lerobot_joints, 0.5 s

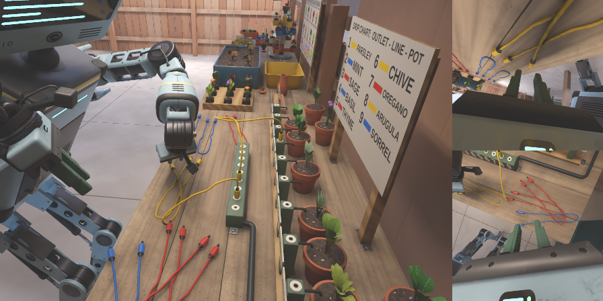R joints 126 84 -57 128 108 -93 14, 403 -344 1066, 39 25 -89, 55 -83 1, 27. L joints 137 -3 -118 81 117 -105 17, 444 66 863, -26 60 -75, -86 -49 -10, 27. Torso joints 339. Base. Camera 691 -724 1370, -9 86 -50, 99 11 2
{"right_j1.pos": 126.4, "right_j2.pos": 84.1, "right_j3.pos": -56.8, "right_j4.pos": 127.5, "right_j5.pos": 107.7, "right_j6.pos": -92.5, "right_j7.pos": 14.3, "right_grip.pos": 25, "left_j1.pos": 136.5, "left_j2.pos": -3.3, "left_j3.pos": -118.4, "left_j4.pos": 80.6, "left_j5.pos": 117.1, "left_j6.pos": -105.5, "left_j7.pos": 16.7, "left_grip.pos": 24, "t1.pos": 339.0, "forward.pos": 0.0, "left.pos": 0.0, "turn_left.pos": 0.0}

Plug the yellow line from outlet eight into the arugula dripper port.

{"right_j1.pos": 126.0, "right_j2.pos": 84.3, "right_j3.pos": -57.1, "right_j4.pos": 127.7, "right_j5.pos": 107.5, "right_j6.pos": -92.1, "right_j7.pos": 14.2, "right_grip.pos": 25, "left_j1.pos": 134.6, "left_j2.pos": -4.2, "left_j3.pos": -120.7, "left_j4.pos": 78.7, "left_j5.pos": 119.4, "left_j6.pos": -106.7, "left_j7.pos": 11.3, "left_grip.pos": 24, "t1.pos": 341.3, "forward.pos": 0.0, "left.pos": 0.2, "turn_left.pos": 0.0}
